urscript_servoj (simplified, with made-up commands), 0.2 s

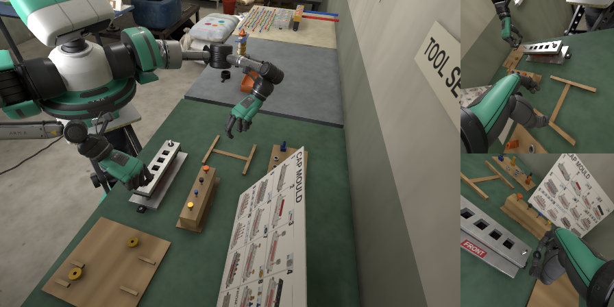R joints 120 44 -112 124 72 -47 47, 441 -20 106, 1 0 -100, 74 67 1, 8, tips 18 30 107, 18 62 108, 7 45 65, -10 42 57, -22 41 52. L joints 60 77 -40 92 118 -94 -74, 436 367 135, -1 0 -100, 0 100 0, 63, tips 15 -8 125, 23 -85 126, 6 -86 126, -10 -40 66, -21 -39 59. Torso joints 231. Base. Camera 968 -104 702, -56 46 -70, 60 80 4
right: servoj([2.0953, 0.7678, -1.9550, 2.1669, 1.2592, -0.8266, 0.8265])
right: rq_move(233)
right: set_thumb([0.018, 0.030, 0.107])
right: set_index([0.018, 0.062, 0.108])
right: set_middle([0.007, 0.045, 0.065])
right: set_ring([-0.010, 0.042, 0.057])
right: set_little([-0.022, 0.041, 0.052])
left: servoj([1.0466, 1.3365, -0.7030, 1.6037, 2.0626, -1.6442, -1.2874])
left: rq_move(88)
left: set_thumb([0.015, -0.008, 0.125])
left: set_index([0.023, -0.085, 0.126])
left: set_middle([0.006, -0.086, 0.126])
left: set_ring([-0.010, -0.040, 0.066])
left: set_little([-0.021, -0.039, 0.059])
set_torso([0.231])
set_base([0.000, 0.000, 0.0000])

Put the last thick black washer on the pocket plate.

right: servoj([2.0863, 0.7365, -1.9385, 2.1896, 1.2342, -0.8374, 0.8862])
right: rq_move(255)
right: set_thumb([0.018, 0.033, 0.105])
right: set_index([0.019, 0.057, 0.106])
right: set_ring([-0.011, 0.042, 0.057])
right: set_little([-0.021, 0.041, 0.052])
left: servoj([1.0469, 1.3364, -0.7031, 1.6047, 2.0623, -1.6438, -1.2865])
left: rq_move(89)
left: set_index([0.024, -0.086, 0.126])
left: set_ring([-0.010, -0.040, 0.065])
set_base([0.000, 0.000, 0.0001])
